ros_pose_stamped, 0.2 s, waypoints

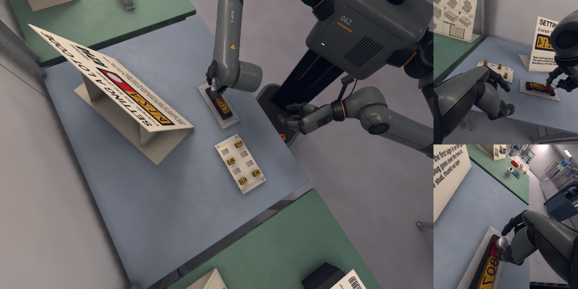R 508 -303 65, 1 -1 -100, -48 -88 0, 20, tips 17 22 123, 26 71 125, 6 44 74, -13 41 66. L 468 -44 121, -11 -72 -68, -99 1 15, 17, tips 16 -23 123, 26 -70 125, 6 -44 75, -13 -40 66. Base. Camera 879 -118 715, -29 -8 -95, -58 80 11
right_pose: {position: {x: 0.5082, y: -0.3031, z: 0.0651}, orientation: {x: 0.969, y: -0.245, z: 0.004, w: 0.002}}
right_gripper: {position: 0.0196}
right_thumb: {thumb_x: 0.0165, thumb_y: 0.0215, thumb_z: 0.1232}
right_index: {index_x: 0.0257, index_y: 0.0713, index_z: 0.1248}
right_middle: {middle_x: 0.0056, middle_y: 0.0439, middle_z: 0.0739}
right_ring: {ring_x: -0.0131, ring_y: 0.0406, ring_z: 0.0660}
left_pose: {position: {x: 0.4678, y: -0.0440, z: 0.1210}, orientation: {x: 0.665, y: -0.631, z: 0.229, w: 0.328}}
left_gripper: {position: 0.0168}
left_thumb: {thumb_x: 0.0163, thumb_y: -0.0234, thumb_z: 0.1233}
left_index: {index_x: 0.0256, index_y: -0.0698, index_z: 0.1250}
left_middle: {middle_x: 0.0056, middle_y: -0.0436, middle_z: 0.0745}
left_ring: {ring_x: -0.0131, ring_y: -0.0401, ring_z: 0.0664}
base: {forward: 0.0000, left: 0.0000, turn_left: 0.000}

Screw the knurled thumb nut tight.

right_pose: {position: {x: 0.5077, y: -0.3051, z: 0.0660}, orientation: {x: 1.000, y: -0.004, z: 0.004, w: 0.005}}
right_gripper: {position: 0.0199}
right_thumb: {thumb_x: 0.0167, thumb_y: 0.0216, thumb_z: 0.1232}
right_index: {index_x: 0.0254, index_y: 0.0714, index_z: 0.1248}
right_middle: {middle_x: 0.0056, middle_y: 0.0438, middle_z: 0.0751}
right_ring: {ring_x: -0.0133, ring_y: 0.0407, ring_z: 0.0659}
left_pose: {position: {x: 0.4674, y: -0.0441, z: 0.1212}, orientation: {x: 0.665, y: -0.631, z: 0.229, w: 0.327}}
left_gripper: {position: 0.0169}
left_thumb: {thumb_x: 0.0164, thumb_y: -0.0233, thumb_z: 0.1234}
left_index: {index_x: 0.0255, index_y: -0.0697, index_z: 0.1250}
left_middle: {middle_x: 0.0056, middle_y: -0.0438, middle_z: 0.0742}
left_ring: {ring_x: -0.0132, ring_y: -0.0402, ring_z: 0.0661}
